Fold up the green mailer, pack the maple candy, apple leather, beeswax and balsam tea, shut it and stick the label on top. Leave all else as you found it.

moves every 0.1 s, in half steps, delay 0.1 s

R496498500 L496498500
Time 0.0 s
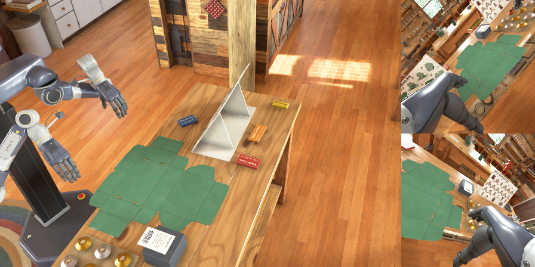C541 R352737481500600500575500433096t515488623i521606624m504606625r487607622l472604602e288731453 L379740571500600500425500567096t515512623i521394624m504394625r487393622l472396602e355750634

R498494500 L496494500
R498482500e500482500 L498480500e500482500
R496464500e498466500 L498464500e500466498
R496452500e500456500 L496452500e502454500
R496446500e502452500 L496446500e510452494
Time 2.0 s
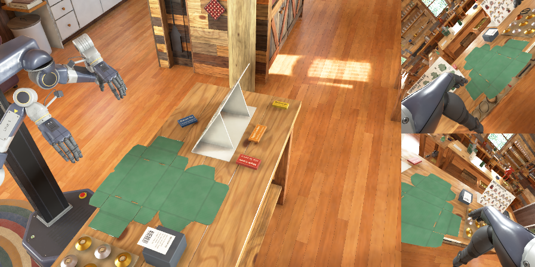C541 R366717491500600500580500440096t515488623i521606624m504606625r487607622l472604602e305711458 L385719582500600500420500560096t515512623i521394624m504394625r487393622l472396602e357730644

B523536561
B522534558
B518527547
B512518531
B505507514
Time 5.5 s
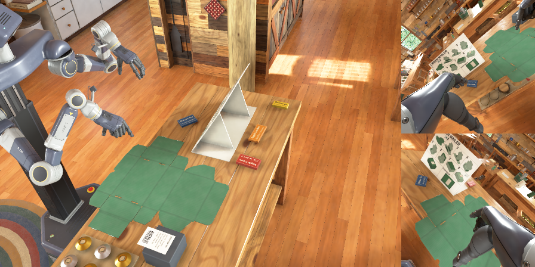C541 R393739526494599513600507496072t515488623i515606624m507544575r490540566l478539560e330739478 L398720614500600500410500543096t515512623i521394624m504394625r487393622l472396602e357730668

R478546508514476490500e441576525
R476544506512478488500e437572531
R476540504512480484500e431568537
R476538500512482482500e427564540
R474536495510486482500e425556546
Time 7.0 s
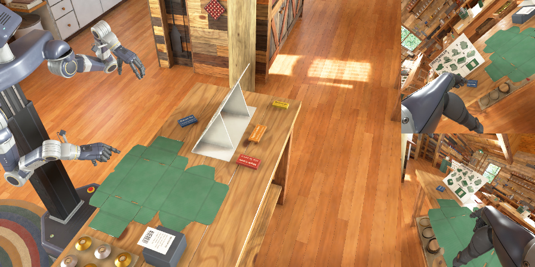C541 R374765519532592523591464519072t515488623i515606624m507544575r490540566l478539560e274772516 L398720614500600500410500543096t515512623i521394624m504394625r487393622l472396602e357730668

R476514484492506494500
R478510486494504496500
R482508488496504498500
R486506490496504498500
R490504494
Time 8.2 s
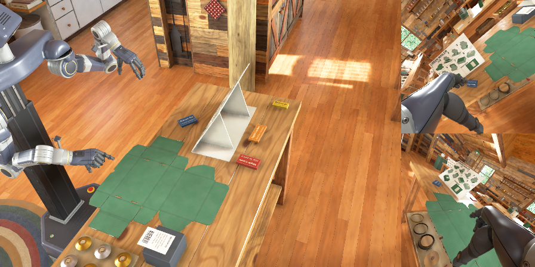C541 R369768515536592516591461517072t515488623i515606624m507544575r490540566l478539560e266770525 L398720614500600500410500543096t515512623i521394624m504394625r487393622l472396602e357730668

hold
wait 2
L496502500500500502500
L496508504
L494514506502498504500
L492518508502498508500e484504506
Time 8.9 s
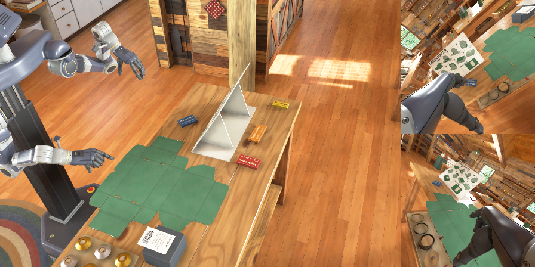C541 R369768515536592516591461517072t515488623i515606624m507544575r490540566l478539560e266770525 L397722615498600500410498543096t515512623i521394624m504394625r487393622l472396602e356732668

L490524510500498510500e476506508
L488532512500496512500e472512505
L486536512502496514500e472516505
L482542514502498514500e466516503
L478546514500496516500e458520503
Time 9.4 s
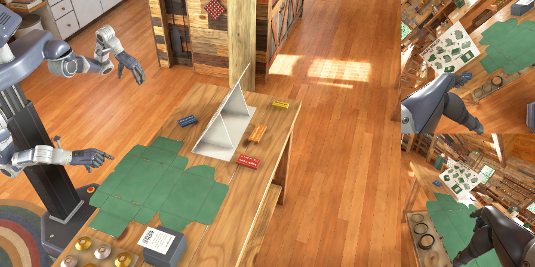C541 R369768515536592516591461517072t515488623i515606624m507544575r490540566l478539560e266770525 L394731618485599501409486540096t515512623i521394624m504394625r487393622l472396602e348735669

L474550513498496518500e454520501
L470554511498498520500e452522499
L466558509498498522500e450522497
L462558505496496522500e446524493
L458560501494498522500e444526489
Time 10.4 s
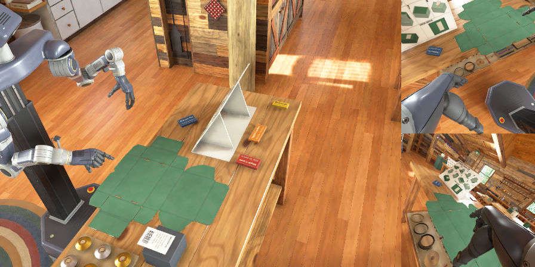C541 R369768515536592516591461517072t515488623i515606624m507544575r490540566l478539560e266770525 L371763616446583485421456543096t515512623i521394624m504394625r487393622l472396602e318750661

R498500498 L447546457480504518500e447530459
L449540447478504516500e451530453
L453532439474504513500e455528447
L459524431472504511500e461528443
L466518425472506507500e469528439
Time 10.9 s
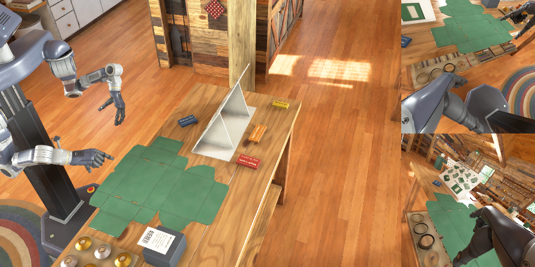C541 R369768514536592516591461517072t515488623i515606624m507544575r490540566l478539560e266770525 L358774600434569469429457556096t515512623i521394624m504394625r487393622l472396602e305758648

L474508421470508503500e477528438
L482498418470508499500e483526434
L490490416470508495500e491526434
L498482418470508491500e499524434
L504476420470508487500e507524436
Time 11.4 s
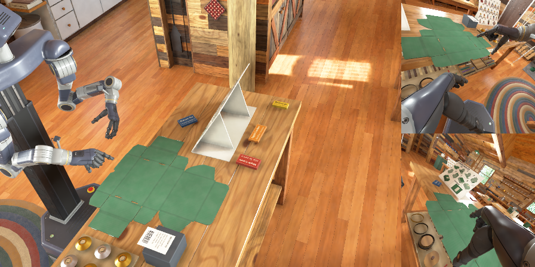C541 R369768514536592516591461517072t515488623i515606624m507544575r490540566l478539560e266770525 L354772577432559457434477572096t515512623i521394624m504394625r487393622l472396602e301765630

L512468424472508483500e515522438
L517462428474510481500e525518443
L523458434476510478500e531516449
L527458441479508474500e535514455
L529456449481508472500e541514461
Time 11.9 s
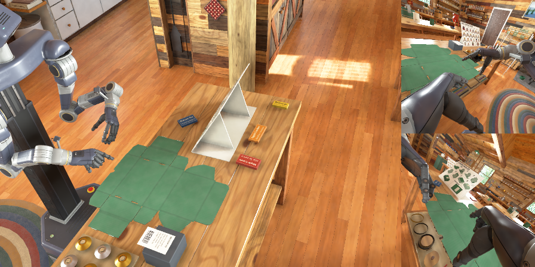C541 R369768514536592516591461517072t515488623i515606624m507544575r490540566l478539560e266770525 L360762557440561449440508579096t515512623i521394624m504394625r487393622l472396602e309770614

L529456457485510472500e547510469
L529458463489510470500e550508477
L531460469491508468500
L530464477495508468500
L526470483499508468500e554500501
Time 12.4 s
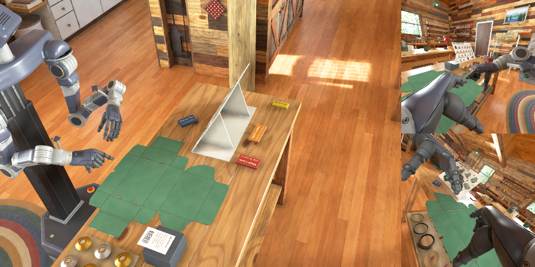C541 R369768514536592516591461517072t515488623i515606624m507544575r490540566l478539560e266770525 L370752547455572447453531583096t515512623i521394624m504394625r487393622l472396602e324772608

L526476489501508468500e554498513
L528480495505508468500e556496517
L524488498509508470500e552494521
L522494502509508472500e545492525
L520500506511508474500e543490531
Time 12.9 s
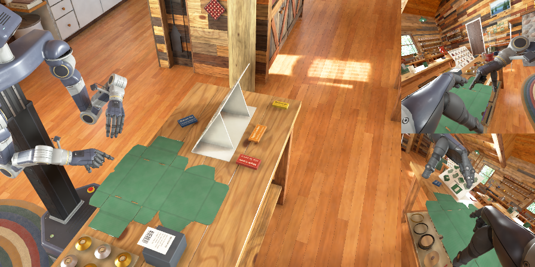C541 R369768514536592517591461517072t515488623i515606624m507544575r490540566l478539560e266770525 L378748546473585455470537588096t515512623i521394624m504394625r487393622l472396602e338771613

L518504510514508476500e539488535
L518510514514506478500e533486537
L516514516514506480500e529486539
L514516520516506482500e525486539
L512518522516504486500e521484538
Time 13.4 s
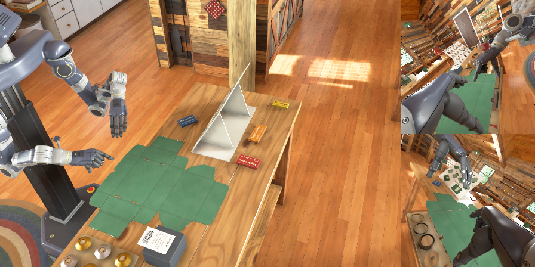C541 R369768514536592517591461517072t515488623i515606624m507544575r490540566l478539560e266770525 L384752551489595470483528594096t515512623i521394624m504394625r487393622l472396602e347767624

L511522524516504488500e517484540
L509522524516504488500e515484538
L508522524516504490500e511484536
L504522524514504492500e509484532
L504522524514504494500e507486530
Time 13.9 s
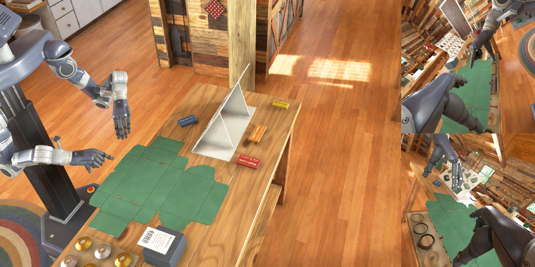C541 R369768514536592516591461517072t515488623i515606624m507544575r490540566l478539560e266770525 L387759558497599485489515598096t515512623i521394624m504394625r487393622l472396602e350763634

L504518522512504494500e505486528
L502516520510502496500e504488524
L500514518510502498500e502490520
L500512516508502498500e502490516
L500510512506500498500e500492514
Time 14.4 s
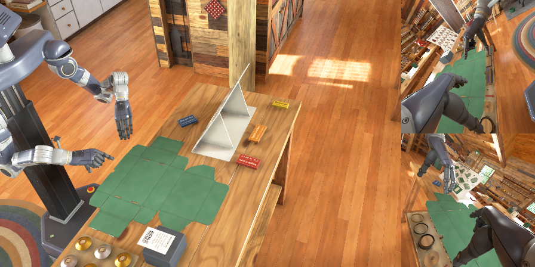C541 R369768514536592516590461517072t515488623i515606624m507544575r490540566l478539560e266770525 L388763564499600494492505599096t515512623i521394624m504394625r487393622l472396602e351760640

L498508508504500498500e502496510
L498502506e502498506
L498500502e502498502
L498500500502500500500e502498500
hold
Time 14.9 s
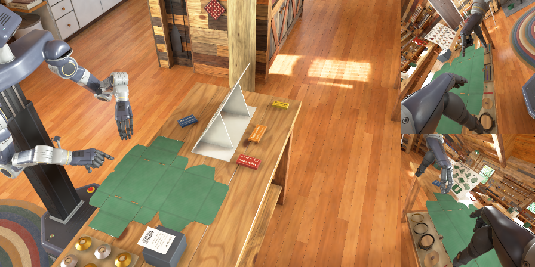C541 R369768514536592516591461517072t515488623i515606624m507544575r490540566l478539560e266770525 L388765565500600497492503600096t515512623i521394624m504394625r487393622l472396602e351759642

L498498500
Rt500502501i500498501 L500498498
R498508500t500510502i500490502 L514502478500506500500
R496520500498500498500t500512501i500488501 L535510451500516500500
R496528498t500513501i500489500 L554514423500524500500
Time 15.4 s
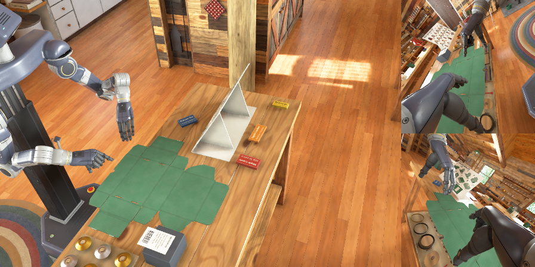C541 R368770514537592516590461518060t515495624i515596627m507544575r490540566l478539560e265769526 L392766560500600497497503600096t515512623i521394624m504394625r487393622l472396602e358757640

R498528500498500498500 L566516405498528498500
R498530500i500491488 L570518399498530498500
R496536500500500496500t500501497i500488482 L572518399498530498500
R496540498498502496500t500505493i501490484 L570518399498530498500e580440412
R496540500t500509486i500498493 L568518401498530498500
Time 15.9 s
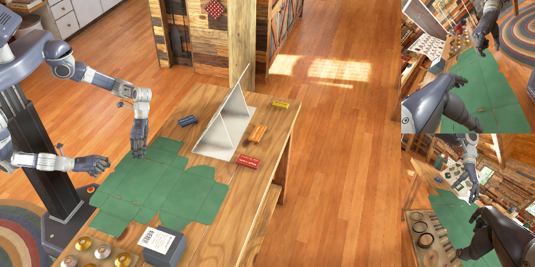C541 R369779514539591514589459518040t516506623i516578609m507544575r490540566l478539560e260767531 L412771534499600498525503597096t515512623i521394624m504394625r487393622l472396602e383742621

R496534500498500498500t500510484i500497498 L562536415498526498500
R496524500t500509489i500499500 L549560429498520498500
R496520500500500498500t500506502i502490497m500500498r500500498l501500498 L531566457498512498500
R498518500t500500499i500499500m500500499r500500499l501500500 L510556484
R498514502498500498500t500503497i500496499l501500499 L500544500
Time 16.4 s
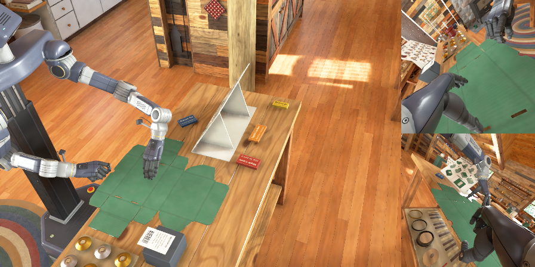C541 R368787514540590514589458518025t516518611i517571606m507544574r490540565l479539559e258766533 L423785518499600497540503591096t515512623i521394624m504394625r487393622l472396602e389736601

Rt500497496i499504501r500500501l500500501 L498536504
Rt500499499 L498534502
Rt500500499 L498536500
L498536502502500500500
L500536506
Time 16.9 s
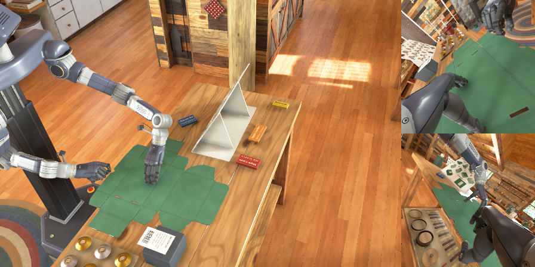C541 R368787514541590513588457518026t516518607i516575607m507544574r490540566l479539560e257765534 L423789518500600495540504592096t515515622i521394624m505396624r487393622l472396602e387737599

L500536506t500496501m499497501
hold
Lt499495502m498496502
R502500498 Lt499494502
Lt499493502m497495501
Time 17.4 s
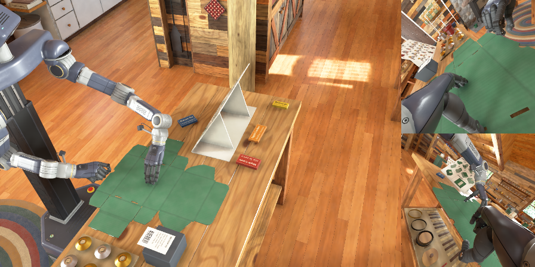C541 R368787514541590513588457518026t516519606i516575607m507544574r490540566l479539560e257766534 L423789518500600495540504591096t516515622i521394624m505395625r487393622l472396602e388737599

R506502496 Lt499493502m497495501
R508502496
Lt499492503m497495501
hold
Lm497494501
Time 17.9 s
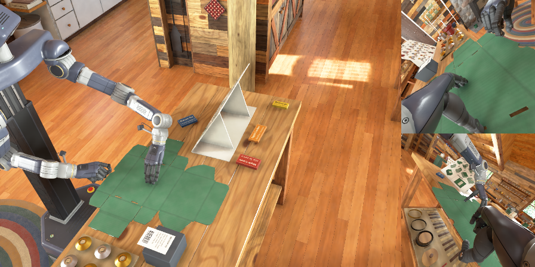C541 R368788514541590513588457518026t516519606i516575607m507544574r490540566l479539560e258766533 L423789518500600495540504591096t516514623i521394624m505395625r487393622l472396602e388738600

R502504498 Lt498492502
R504524494498500496500 Lm497494500
R506548490496500492500 Lm496494500
R514540488498500494500
R526516485 Lt499491503
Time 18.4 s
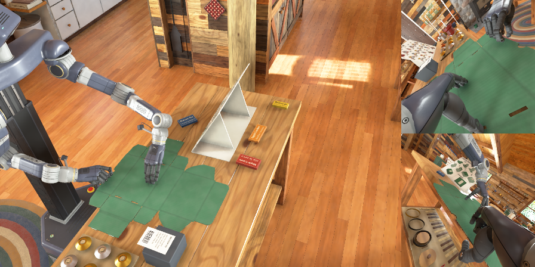C541 R370794513545589512587454519026t516519606i516575607m507544574r490540566l479539560e257766533 L423789518500600495540504591096t515513623i521394624m504394626r487393622l472396602e388737600

R530500485 Lm497495500
R526494485500500500500
R518482488
R512472494502500504500 Lm497496500
R512464494504500508500 Lt498491502
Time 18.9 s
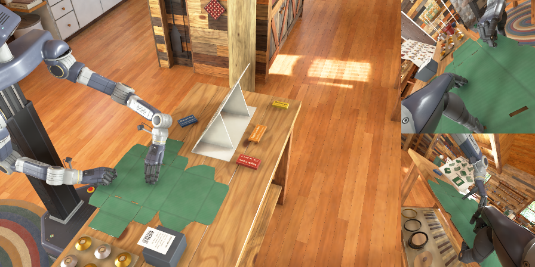C541 R375791510544589512587455519027t516518607i516575607m507544574r490540566l479539560e262768528 L423789518500600496540504591096t515513623i521394624m503392625r487393622l472396602e388738600

R516458492506500510500t500501500 Lm498497500
R522456488508500514500 Lt498490503m499499500
R528456487510500520500t500502499 Lt498489503m500501501
R536460483511500524500 Lm500502501
R544466479513500528500t499503498 Lt498488503m500503502
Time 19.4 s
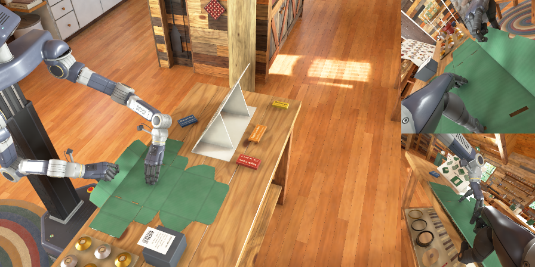C541 R380781508530594519593467516028t517517608i516575607m507544574r490540566l479539560e275772516 L423789518501600496540503592096t516514622i521394624m502389624r487393622l472396602e388737599

R551476475515500530500 Lm501504502
R557488471515500528500 Lm501505502
R559502471513500526500t498503498 Lm502506502
R557514471510500522500 Lt497487503
R549524475506500514500 Lm502507502
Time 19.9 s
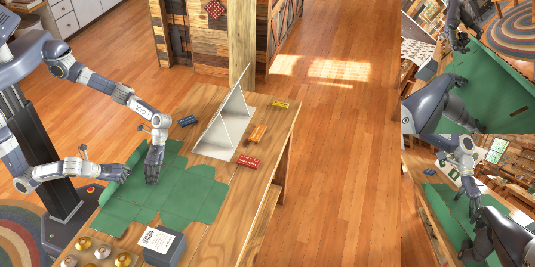C541 R393779502506595530598489514026t517519606i516575607m507544574r490540566l479539560e298768497 L424789518501600496539503592096t516514622i521394624m503389624r487393622l472396602e388737599

R538530479 Lt497486503m502508502
R528530485 Lm502509502
R520526488 Lt496486503m502510502
R512518492t498500500 Lt496487503
Lm503511503
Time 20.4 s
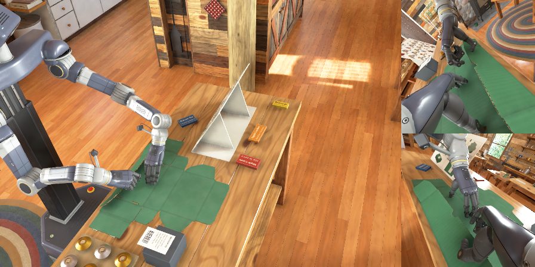C541 R399784498504595531599492514025t519519606i516575607m507544574r490540566l479539560e303765494 L423789518501600496539503592096t515515622i521394624m502390624r487393622l472396602e388737599

Rt496500500 Lm503512503
Rt495500500 Lt496488503m503513503
R504512498t492497501i499504501 Lm504513503
R484488506504502500500t490490511i499512513 Lt496488502m504514503
R460464511508506500500t488482517i499520518 Lt496489502m504515503
R446462515506514498500t489474512i500523512
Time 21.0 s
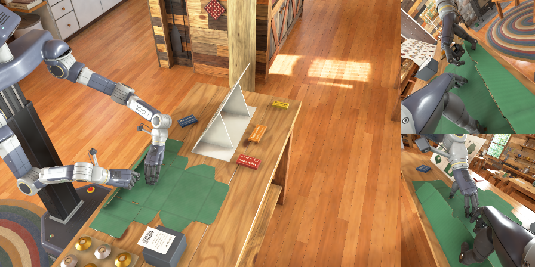C541 R395780500505594534599491511043t512508617i515589621m507544574r490540566l479539560e300767495 L424789517500600496539504592096t516516622i521394624m504391625r487393622l472396602e388738600

R444474515502522496500t498477504i500516503 Lm503515503
R446486507502530496500t505487500 Lt494490502m502516503
R448490493500534494500t508495501i500503500 Lm502517503
R453494471500534492500t506500501 Lt493491501
R457498451500534492500 Lm502518503
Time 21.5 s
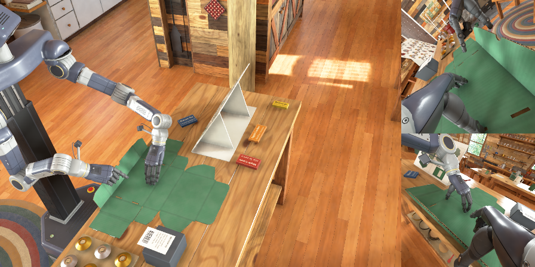C541 R381775498520593531597485483073t514486622i515605624m507544574r490540566l479539560e284772508 L424789517500600496539504592096t516516622i521394624m504391625r487393622l472396602e388738600

R461502437498534492500 Lm502519503
R465506429498534492500 Lt493491501
R469512431496532492500 Lm502520502
R473518437494528490500
R485522454496518494500 Lt492491501m502521502
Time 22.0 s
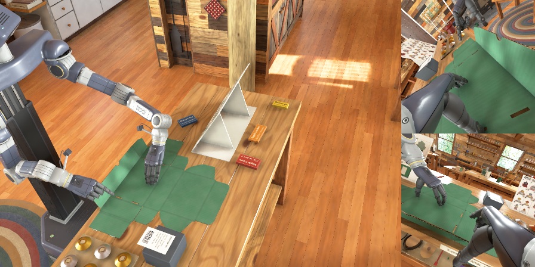C541 R372777480536591521586476455072t515487623i515604624m507544574r490540566l479539560e274771519 L424789517500600496539504592096t516516621i521394624m504392625r487393622l472396602e388738600

R501526468500510498500
R512528480 Lm502520503
R518526486
R520520490 Lm502519503
R524516491
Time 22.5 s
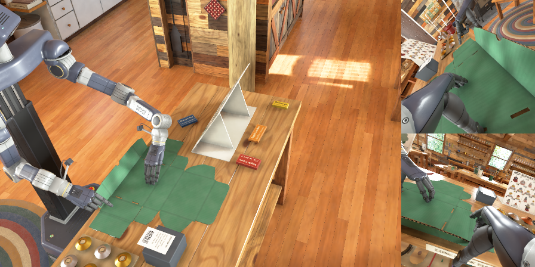C541 R374783474538591519584475451072t515487623i515604624m507544574r490540566l479539560e275772518 L423789517500600496539504592096t515516621i521394624m504394625r487393622l472396602e387738600

R536510485
R548504477
R557502475t500501500
R561502475
R558500485
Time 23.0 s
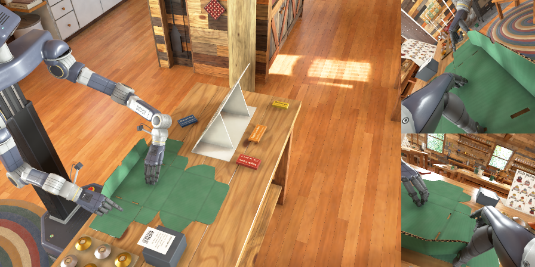C541 R387784469538591519584475451072t515487622i515604624m507544574r490540566l479539560e284772508 L423789517500600495539504592096t515516621i521394624m504394625r487393622l472396602e387738600

R556496497
R560496517
R563496537t500502501 Lt492491502
R555498557
R539500569
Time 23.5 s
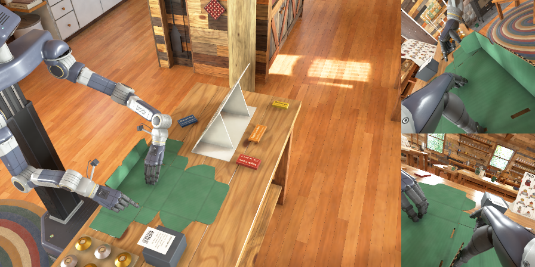C541 R402783476538591519584476451071t514488623i515604624m507544574r490540566l479539560e292770502 L423789517500600495539505592096t515517621i521394624m504395625r487393622l472396602e387738600

R517502566 Lt492489502
R497502560t502501500 Lm501516503
R487502548
R485502534t502499499 Lt492490501
R488502524t502497498
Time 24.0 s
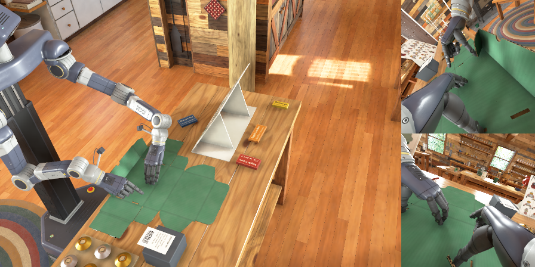C541 R402783490538591519583475451069t515490623i515604624m507544574r490540566l479539560e288771507 L423789517500600495539505592096t514516621i521394624m504394626r487393622l472396602e387738600

R488504518t501495498 Lm501517502
R494502510t501495498 Lt491491501
R498502504 Lt492491501
Lt493491501m502517502
R502502500t500498499 Lt495492501
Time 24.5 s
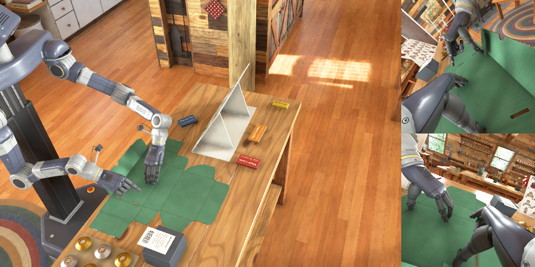C541 R400783493538591519583475451073t516486621i515604624m507544574r490540566l479539560e286771508 L423789517500600495539504592096t514515621i521394624m504394626r487393622l472396602e387738600

Lt496492501
Rt499499499 Lt496492501
R502502500 Lt496491502m501516502
R502504500 Lt497491502
hold
Rt499499500
Lm501515501
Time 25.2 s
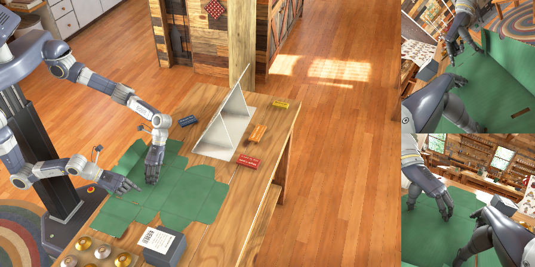C541 R400783493538591519584475451074t515485621i515604624m507544574r490540566l479539560e286771508 L424789517500600495540504592096t515516621i521394624m504394626r487393622l472396602e388738599

hold
hold
hold
hold
R514502482t500510502i500493501
R525502461t500517503i500488501 Lm500515503
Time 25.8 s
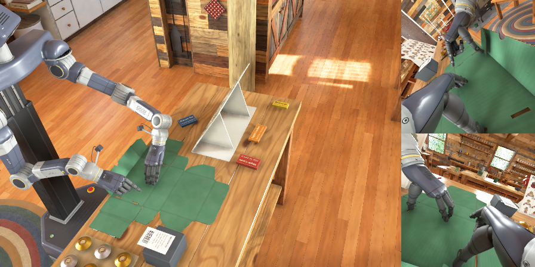C541 R401784491538591519584475451071t515486621i515602625m507544574r490540566l479539560e287771507 L423789517500600496540504592096t515516621i521394624m504394625r487393622l472396602e388737599

R523500438t500517503i500488500
R518496424498500500500
R510490420494496502500i500491488e525490463
R504488424490490506500t500500497i501488482
R507492438482480508500t500505493i501490484 Lt497492501
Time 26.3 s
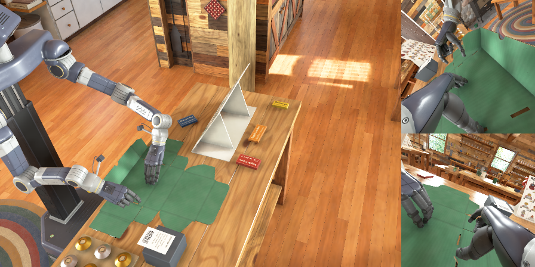C541 R405782472535592516586475455043t515504624i515581615m507544574r490540566l479539560e295769499 L424789517500600496540504592096t515515621i521394624m504394625r487393622l472396602e388737599

R515498456476468509500t501511486i501498493
R519502464474464511500t500510484i500498499 Lt497491502
R519502464474464511500t500508491i500499500
R521502466474462509500t499504503i501491498m500500499r500500499l500500499
R521504470474462507500t500498502i500499500m500500501r500501500l501500500
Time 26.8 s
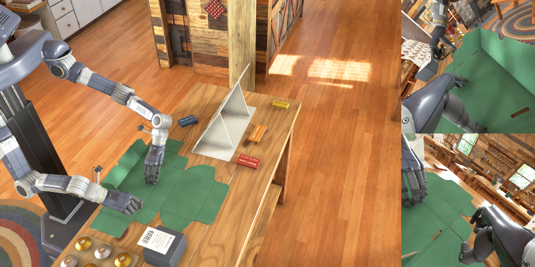C541 R409782461523597503597477492027t516517610i516575607m507544574r490540566l478539560e304762486 L423789517500600495540504592096t515516621i521394624m504394625r487393622l472396602e388737599

R522510478474464507500t500501497i500498499m500499500r500500499
R524514483474462505500t501510493i501493498m500500498r500500498l500500498
R526514485474462503500t501501496i500502500m499500500r500500501l500499500 Lm501514503
R526514487474462503500t501500498i500503501m500500501r500500501l500500501
R526518489474462503500t500496500i499506502m500500502l500500501 Lt497491501
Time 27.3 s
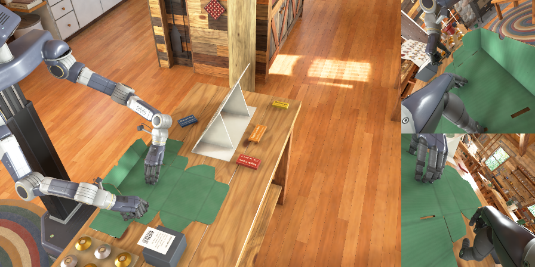C541 R415785455521597487593485532023t516520606i517573607m506544574r490540566l479539559e311755478 L424789517500600495540504592096t515515621i521394624m504394626r487393622l472396602e388737599

R526522489474464501500 Lt497492501
R520534492482474502500 Lm500514502
R512542498490486502500
R508530506
R508510512
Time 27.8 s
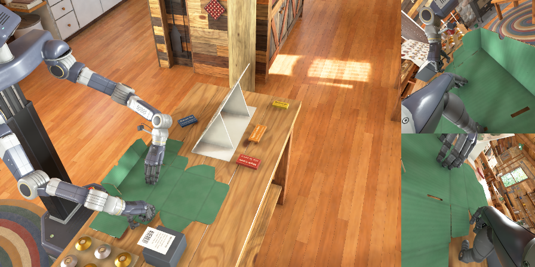C541 R420793453523595477585492552026t516519607i516575608m506544574r490540566l478539560e316751476 L424789517500600495540504592096t516515621i521394624m504394625r487393622l472396602e388737600

R508502514
R508500514
R506492510494500502500
R506480510486500506500 Lm500514502
R508470512484500508500
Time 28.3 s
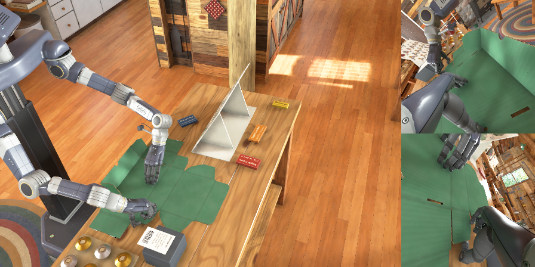C541 R420791456521594472585496552027t515517607i516575608m506544574r490540566l478539560e317751477 L424789517500600495540504592096t516516621i521394624m504394625r487393622l472396602e388737600

R510464516486500508500t502502499
R513460524490500506500t502502498
R517458532
R519464540t502503498 Lt497491502
R521472544502500500500
